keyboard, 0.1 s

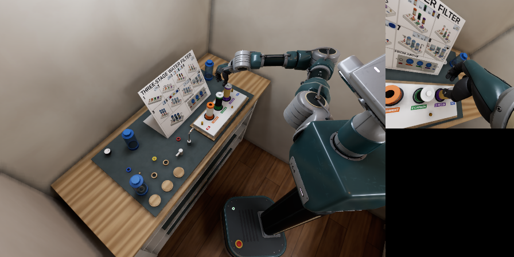R 155 754 825, 0 100 -2, -47 1 88, 28, tips 15 25 125, 23 68 125, 6 69 125, -10 41 66, -21 39 60. Base. Camera 954, 0 82 57, 100 0 0

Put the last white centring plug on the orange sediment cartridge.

> d1 f5 w23 i1 q3 l1 x1
